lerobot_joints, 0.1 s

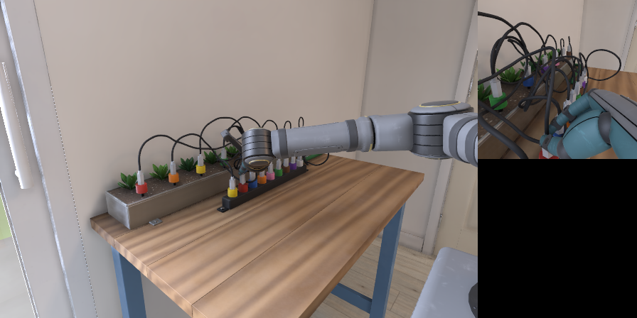R joints 60 92 81 93 -151 79 149, 633 -179 86, 70 -4 -72, 0 -100 6, 0, tips 16 32 103, 17 46 105, 5 38 53. Torso joints 547. Base. Camera 144 366 354, 65 -70 -30, -73 -68 -1
{"j1.pos": 59.6, "j2.pos": 92.0, "j3.pos": 80.9, "j4.pos": 92.8, "j5.pos": -150.8, "j6.pos": 79.0, "j7.pos": 148.9, "grip.pos": 0, "thumb_x.pos": 16.3, "thumb_y.pos": 31.8, "thumb_z.pos": 103.3, "index_x.pos": 16.7, "index_y.pos": 46.0, "index_z.pos": 105.4, "middle_x.pos": 5.2, "middle_y.pos": 37.5, "middle_z.pos": 52.9, "t1.pos": 546.8, "forward.pos": 0.0, "left.pos": 0.0, "turn_left.pos": 0.0}

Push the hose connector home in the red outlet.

{"j1.pos": 58.7, "j2.pos": 93.0, "j3.pos": 79.7, "j4.pos": 91.2, "j5.pos": -151.2, "j6.pos": 78.2, "j7.pos": 149.4, "grip.pos": 0, "thumb_x.pos": 14.2, "thumb_y.pos": 45.4, "thumb_z.pos": 98.3, "index_x.pos": 16.6, "index_y.pos": 30.3, "index_z.pos": 98.5, "middle_x.pos": 5.2, "middle_y.pos": 37.6, "middle_z.pos": 52.7, "t1.pos": 545.9, "forward.pos": 0.0, "left.pos": 0.0, "turn_left.pos": 0.0}
